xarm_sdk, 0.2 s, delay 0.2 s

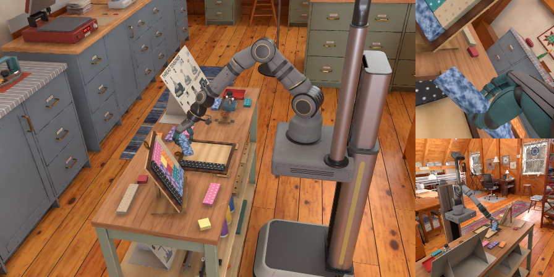R 561 62 863, 1 0 -100, 87 50 1, 35, tips 13 14 104, 18 61 105, 3 62 105. Base. Camera 103 1377 1796, 22 -81 -55, -97 -23 -5
arm.set_servo_cartesian([561.4, 62.2, 862.8, 179.3, 0.2, 119.7])
arm.set_gripper_position(364)
arm.move_thumb(12.9, 14.4, 104.4)
arm.move_index(17.6, 61.3, 105.2)
arm.move_middle(3.2, 61.7, 105.5)
base.move(0.0, 0.0, 0.0)

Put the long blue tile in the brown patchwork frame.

arm.set_servo_cartesian([537.5, 55.8, 863.0, 178.6, 0.1, 140.0])
arm.set_gripper_position(212)
arm.move_thumb(13.7, 28.9, 101.6)
arm.move_index(17.3, 51.5, 103.1)
arm.move_middle(3.4, 56.1, 104.1)
base.move(0.0, -0.2, 0.0)
